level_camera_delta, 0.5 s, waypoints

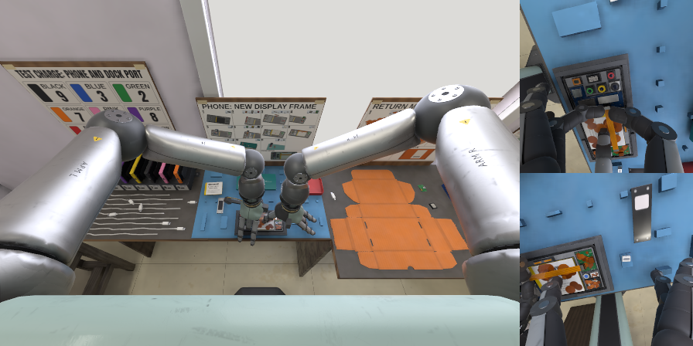R 93 694 276, -1 100 0, 99 1 -15, 126, tips 0 -76 145, 23 102 130, 0 74 147, -23 97 134. L -26 708 299, -1 100 -1, 26 1 96, 4, tips 0 12 128, 23 -85 141, 0 -10 131, -23 -86 142. Base. Head 0 54. Camera 721, 0 81 59, 100 0 0

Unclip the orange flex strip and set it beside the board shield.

R503507499499499495492t500506503i500501499m500500500r500503497 L501494501500499500496t500497499i500507504m500507496r500508504 B500500500 E501500
